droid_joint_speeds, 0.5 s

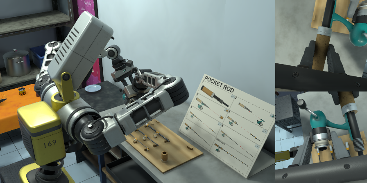R joints 112 13 -106 99 -62 40 -14, 395 127 173, 1 60 -80, 100 -1 0, 39. L joints 116 63 -110 109 110 -63 129, 459 208 175, 24 -39 -89, -96 1 -26, 25. Torso joints 343. Base. Camera -353 -1099 936, 48 75 -45, 83 -55 -3

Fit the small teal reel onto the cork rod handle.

[-0.01, -0.06, 0.01, -0.05, 0.00, 0.00, 0.01, 0.74, 0.00, 0.00, 0.00, 0.00, 0.00, 0.00, 0.00, 1.00, 0.000, 0.000, 0.000, 0.000]
